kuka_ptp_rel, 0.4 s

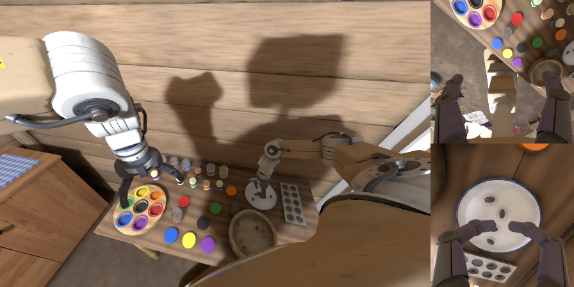R joints 39 58 -70 81 -60 -20 126, 304 -448 44, 0 0 -100, 92 -40 0, 17, tips 0 -17 130, 0 17 130. L joints 120 -14 -104 78 -75 32 -87, 347 -16 390, 0 0 -100, 0 -100 0, 126, tips 0 75 146, 0 -74 147. Torso joints 669. Base. Head -32 42. Camera 87 -48 745, 63 -39 -67, -53 -85 0

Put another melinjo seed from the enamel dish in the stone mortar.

R: PTP_REL {A1 -1.07, A2 -5.10, A3 -4.16, A4 -10.26, A5 7.07, A6 2.56, A7 -3.60}
R: GRIP(17.7)
L: PTP_REL {A1 -0.17, A2 0.02, A3 -0.04, A4 0.12, A5 0.09, A6 -0.20, A7 0.11}
SET_torso({t1 1.3})
